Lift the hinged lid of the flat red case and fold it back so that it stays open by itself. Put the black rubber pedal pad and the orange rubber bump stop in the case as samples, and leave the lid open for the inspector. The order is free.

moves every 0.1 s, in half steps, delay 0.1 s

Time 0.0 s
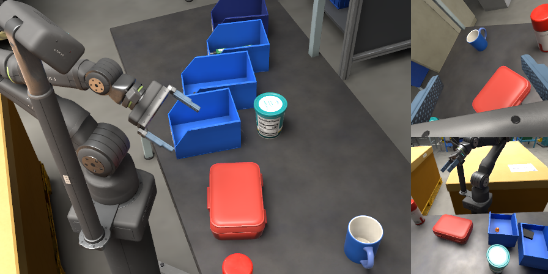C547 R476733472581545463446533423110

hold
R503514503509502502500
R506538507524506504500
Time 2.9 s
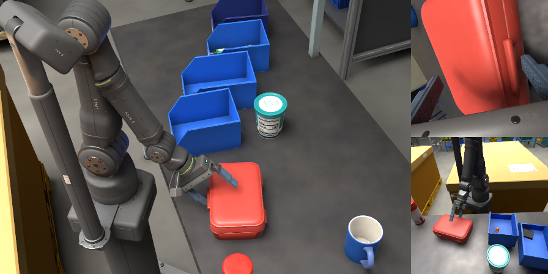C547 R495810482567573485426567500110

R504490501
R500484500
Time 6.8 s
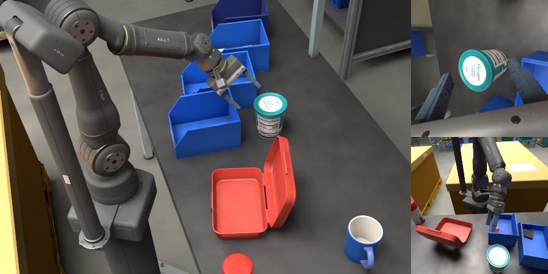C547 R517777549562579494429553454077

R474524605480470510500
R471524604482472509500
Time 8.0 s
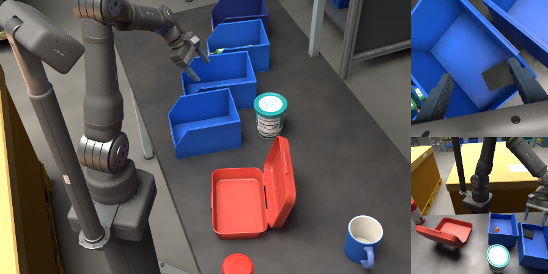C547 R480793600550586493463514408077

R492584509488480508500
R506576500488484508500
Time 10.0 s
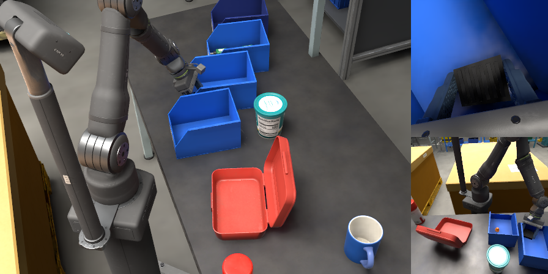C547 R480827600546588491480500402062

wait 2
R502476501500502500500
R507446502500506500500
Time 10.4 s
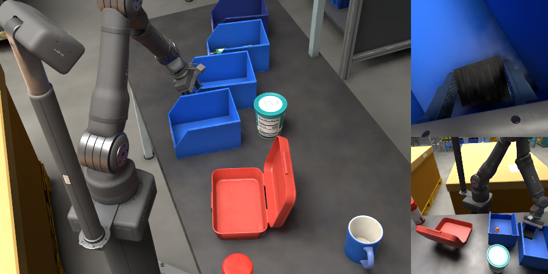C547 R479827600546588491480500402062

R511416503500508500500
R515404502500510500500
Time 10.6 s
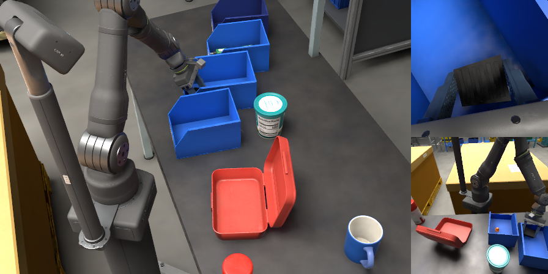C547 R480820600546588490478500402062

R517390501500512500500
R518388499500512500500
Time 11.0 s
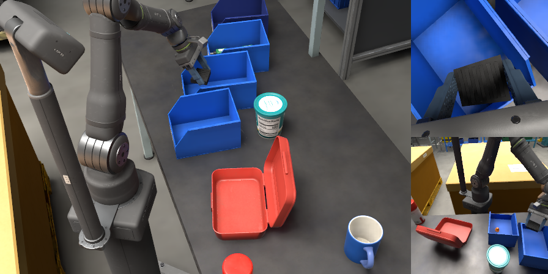C547 R484797600545588486470500404062

R525440428500512500500
R526472401500512500500
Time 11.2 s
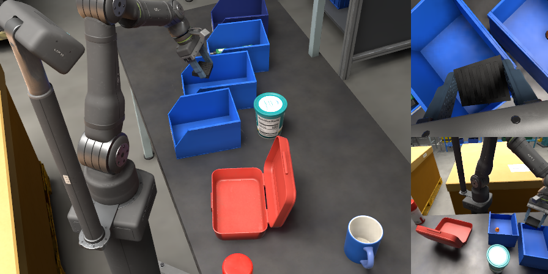C547 R486788595544589485467501406062

R526496387499512498500
R523506383498512499500
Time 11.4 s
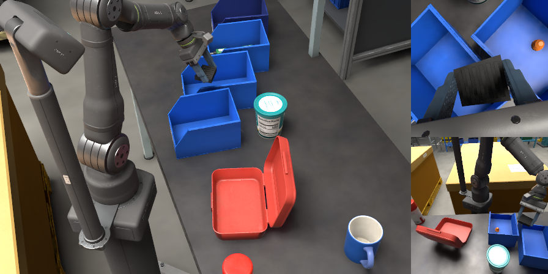C547 R489786584543589484463501407062

R524510385498512501500
R524510385498512501500
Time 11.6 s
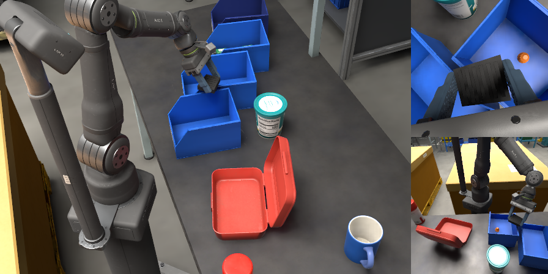C547 R491787572543588481459500409062

R524510385500512500500
R524510387499512498500
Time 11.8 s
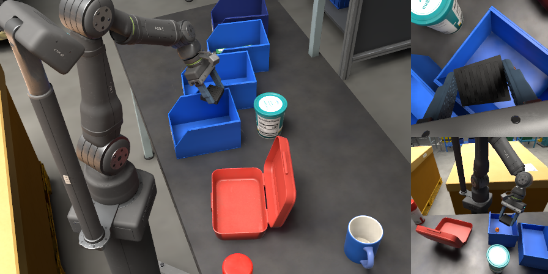C547 R494789560542589479455500411062

R524510385499512498500
R523510390498510501500
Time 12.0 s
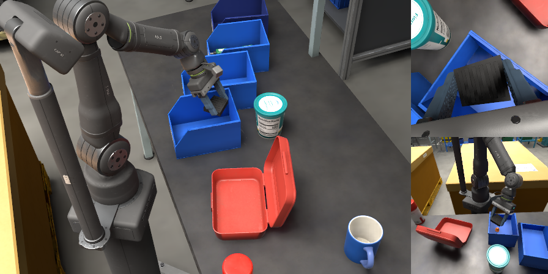C547 R496790548541588478451501413062

R524514385498512501500
R524520387498512501500
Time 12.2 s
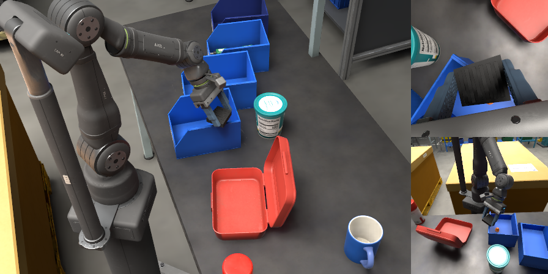C547 R499791536540589476448500414062

R521530392499512498500
R522538396499512498500
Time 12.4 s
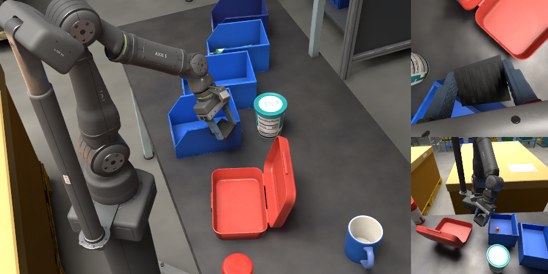C547 R501793524539589474445500417062

R522546396498510501500
R522552400498510501500
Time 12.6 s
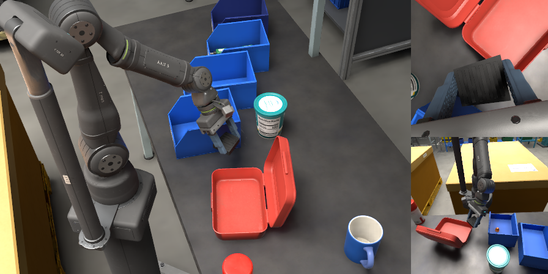C547 R503798513538589473441500419062

R519552413499510498500
R518552424499510498500
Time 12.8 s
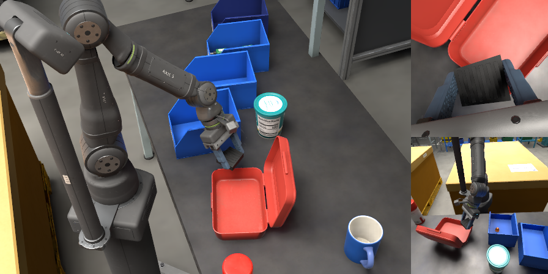C547 R505803503537589471438500421062

R513544444498508501500
R511538457498506501500
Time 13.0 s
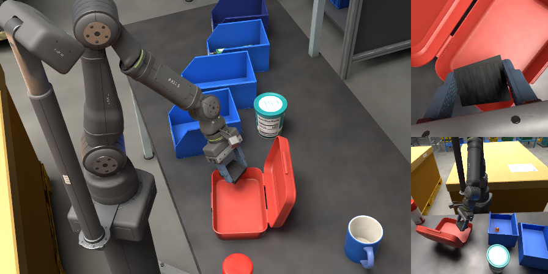C547 R507808496536588470436500423062

R506522477
R502510493
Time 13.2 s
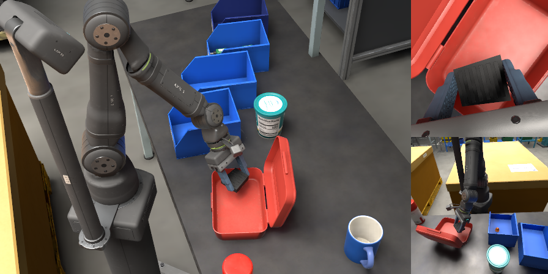C547 R508812492535588469434500425062

hold
R500500500
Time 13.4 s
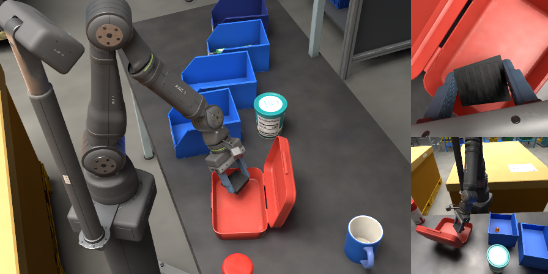C547 R508812492535588469434500425062

R502502499
R505522496
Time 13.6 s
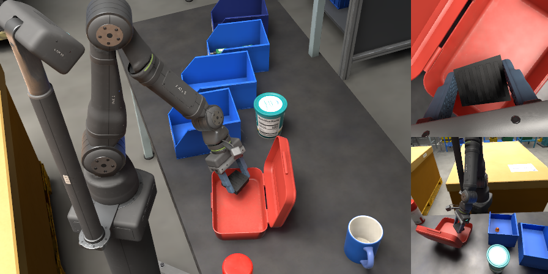C547 R508812492535588469434500425062

R507544494
R507554494
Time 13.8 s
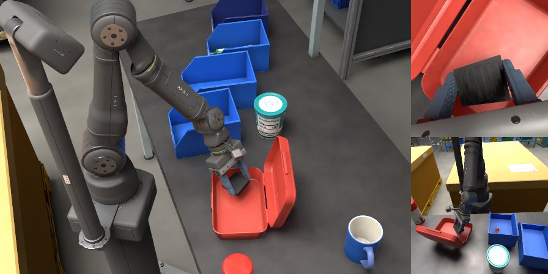C547 R509815491535588469434500425062

R507554496
R505542496
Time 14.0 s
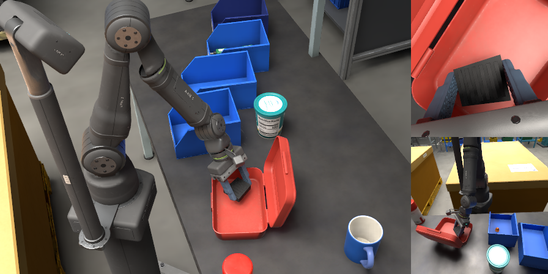C547 R510821491535588469434500425062

R501530498502500499517
R499518498
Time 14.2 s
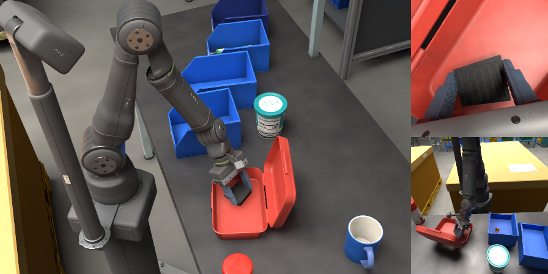C547 R510825490535588469434500425062

R502508499
hold
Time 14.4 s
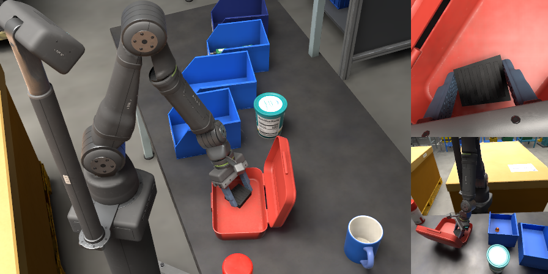C547 R510827490535588469434500425070

hold
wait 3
R497476505500496500500
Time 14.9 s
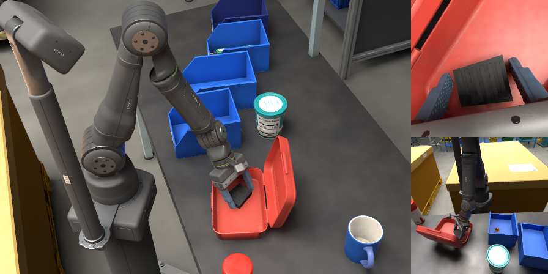C547 R510827490535588470434500425079

R493450510500494500468
R486426523499490498500
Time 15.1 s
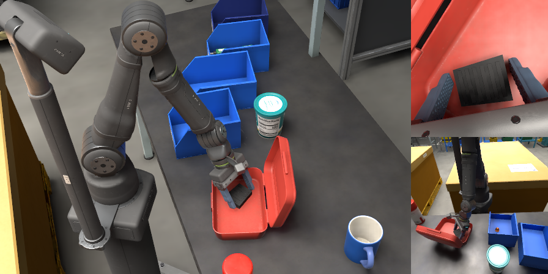C547 R510826490536588470435500424079

R483420536498488499500
R475420559498486499500
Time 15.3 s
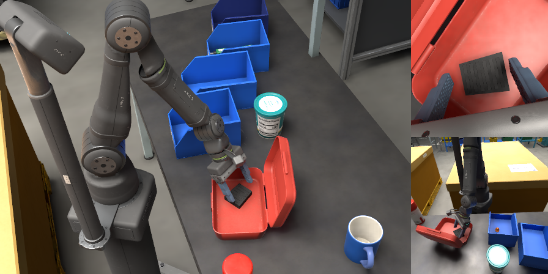C547 R509818492537588471437501422079

R472432579499484498500
R467442590499484498500
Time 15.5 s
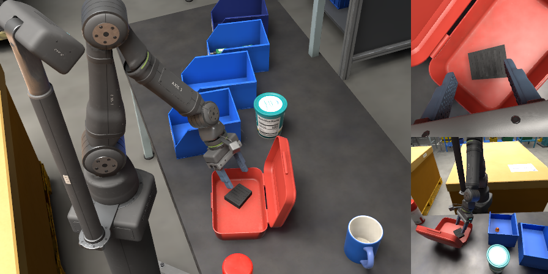C547 R506810498539588472441500419056

R469448594500484500500
R467452597500484500500
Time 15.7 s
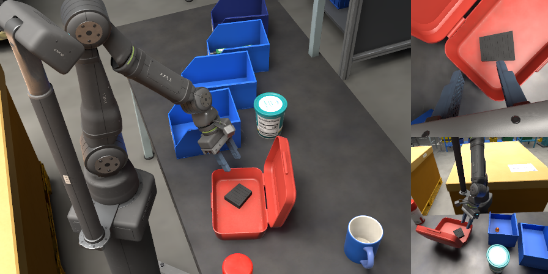C547 R503803507542587474446500416047

R467454597499486498500
R467454597499486498500
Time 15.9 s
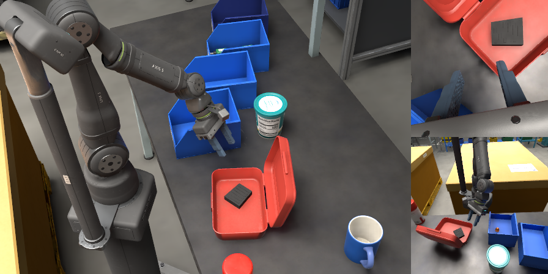C547 R499798517543587476451500413047

R463456598499484498500
R456470594499484498500
